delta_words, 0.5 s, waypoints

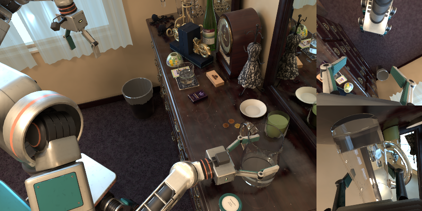R 236 714 460, 97 1 23, -22 -7 97, 106. L -386 537 898, 0 100 0, -82 0 57, 144. Camera 1705, -10 70 71, 99 15 0

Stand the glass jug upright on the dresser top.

R left 1 down 6 tipaway 0 close 9 L left 1 tipaway 0
